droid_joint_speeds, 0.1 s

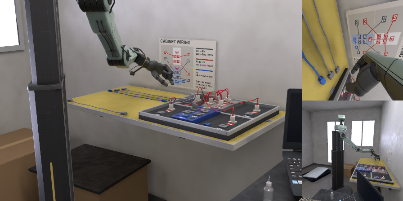R joints -72 44 46 -58 -79 21, 482 572 106, 48 -58 -65, 77 64 0, 19, tips 19 29 148, 20 84 150, 8 52 89, -14 48 80. Torso joints 731. Base. Camera 61 -1481 531, 15 96 -24, 99 -16 -2

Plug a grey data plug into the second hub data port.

[0.00, 0.01, -0.04, -0.01, 0.02, 0.03, 0.84, 0.000, 0.000, 0.000, 0.000, 0.000, 0.000, 0.000, 0.000, 0.000, 0.000, 0.000, 0.000, -0.003, 0.000, 0.000, 0.00]
